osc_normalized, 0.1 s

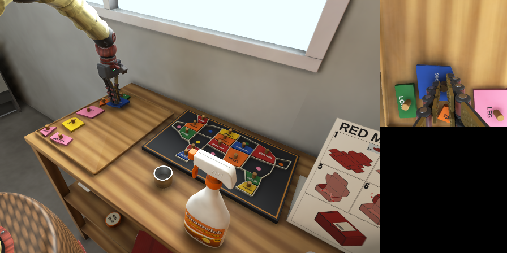R 584 524 909, 1 1 -100, -95 -30 -1, 10. Base. Camera 216 -310 1450, 57 54 -63, 72 -69 6

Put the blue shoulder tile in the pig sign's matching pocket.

[0.021, -0.047, 0.067, 0.000, -0.001, -0.066, 1.00, 0.000, 0.000, 0.000]
